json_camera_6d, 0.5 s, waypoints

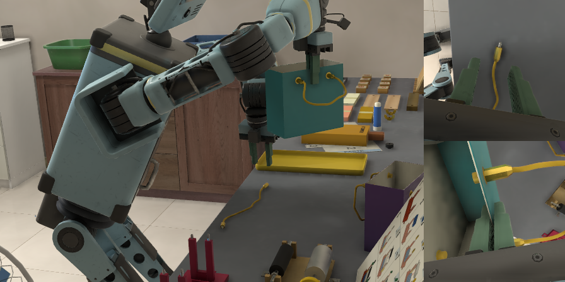R 256 -157 1643, 6 95 29, 41 24 -88, 3. L 148 58 1923, 11 91 40, 88 9 -46, 36. Base. Camera 714, -5 -95 -29
{"right": {"position": [0.256, -0.157, 1.643], "rotation": [0.909, -0.176, 0.377, 0.411, 0.243, -0.879], "gripper": 0.003}, "left": {"position": [0.148, 0.058, 1.923], "rotation": [0.457, -0.407, 0.791, 0.882, 0.094, -0.462], "gripper": 0.036}, "base": [0.000, 0.000, 0.000]}

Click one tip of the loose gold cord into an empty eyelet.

{"right": {"position": [0.260, -0.163, 1.636], "rotation": [0.814, -0.220, 0.538, 0.578, 0.208, -0.789], "gripper": 0.000}, "left": {"position": [0.153, 0.077, 1.917], "rotation": [0.446, -0.407, 0.797, 0.887, 0.083, -0.454], "gripper": 0.036}, "base": [0.000, 0.000, 0.000]}
